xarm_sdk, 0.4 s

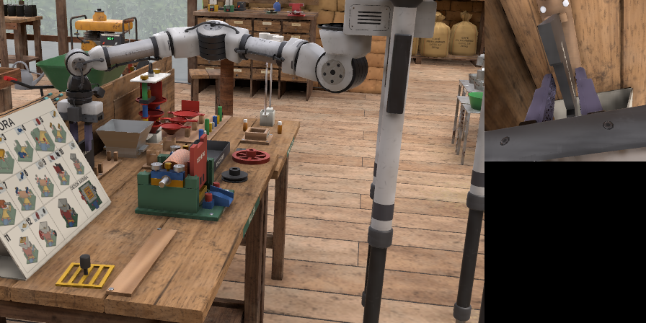R 916 53 914, 1 1 -100, -100 0 -1, 26. Base. Camera 191 1586 1399, 17 -94 -30, -98 -19 2
arm.set_servo_cartesian([915.6, 53.3, 913.8, -179.4, 0.4, -89.9])
arm.set_gripper_position(200)
base.move(0.0, 0.0, 0.0)

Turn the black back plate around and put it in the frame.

arm.set_servo_cartesian([915.5, 53.4, 904.3, -179.0, 0.1, -90.0])
arm.set_gripper_position(0)
base.move(0.0, 0.1, 0.0)
